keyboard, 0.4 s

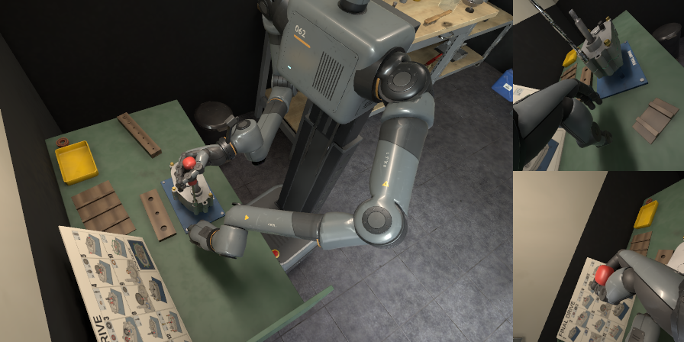R -118 665 416, -32 0 -95, -88 36 30, 0, tips 16 48 119, 24 48 123, 6 47 122, -14 65 121. L -59 927 367, 0 100 0, 79 0 -62, 58, tips 16 -9 124, 27 -84 125, 6 -84 125, -13 -40 67. Base. Camera 1807, 8 82 57, 99 -10 0

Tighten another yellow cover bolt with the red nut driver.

R> index 0 2 0 ring 0 1 0
